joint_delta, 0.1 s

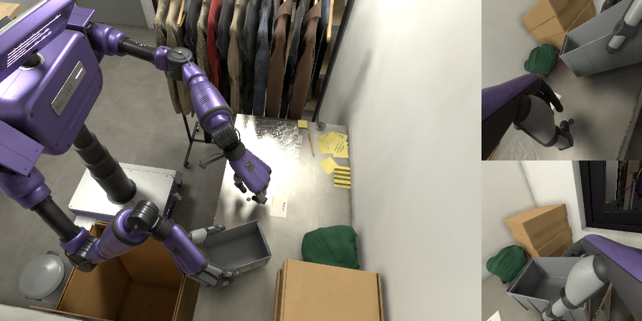R joints 30 24 -2 117 4 -88 87, 883 -493 141, 67 34 -65, 45 -89 0, 150, tips 25 -7 219, 37 170 219, 7 170 219, -22 170 213, -49 179 180. L joints 89 -7 -86 52 64 -60 33, 932 -207 48, -1 1 -100, -87 50 2, 15, tips 29 -53 196, 30 -111 198, 11 -76 130, -17 -70 116, -37 -68 104. Torso joints 446. Camera 996 -789 1287, -9 52 -85, 99 16 -1

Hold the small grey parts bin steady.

R484534535488598555447485t501525504i499479502m501490500r500496500l500499501 L483505492508483522513501t500500500i500500500m500500500r500500499l500500500
